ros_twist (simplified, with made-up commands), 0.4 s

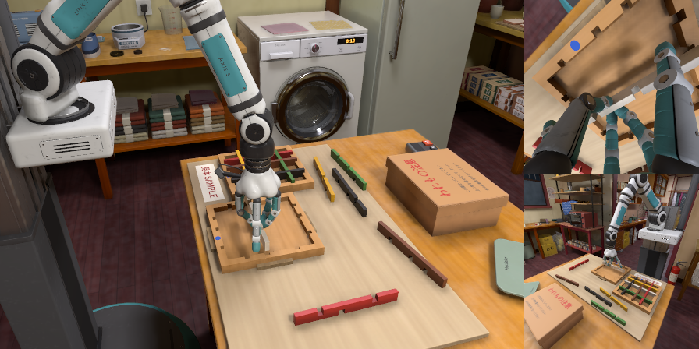R 474 -197 71, -1 -4 -100, 100 0 -1, 6, tips 0 -11 146, 95 -31 143, 6 10 146, -6 9 147, -100 -33 140. Base. Camera 277 -1018 710, 21 83 -51, 97 -25 -1

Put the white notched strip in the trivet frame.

twist: {linear: {x: 0.000, y: 0.000, z: -0.009}, angular: {x: 0.00, y: 0.00, z: 0.00}}
gripper: {position: 0.012}
thumb: {thumb_x: 0.000, thumb_y: 0.000, thumb_z: 0.000}
index: {index_x: 0.000, index_y: 0.000, index_z: 0.000}
middle: {middle_x: 0.000, middle_y: 0.000, middle_z: 0.000}
ring: {ring_x: 0.000, ring_y: 0.000, ring_z: 0.000}
little: {little_x: 0.000, little_y: 0.000, little_z: 0.000}
cmd_vel: {linear: {x: 0.000, y: 0.000}, angular: {z: 0.000}}
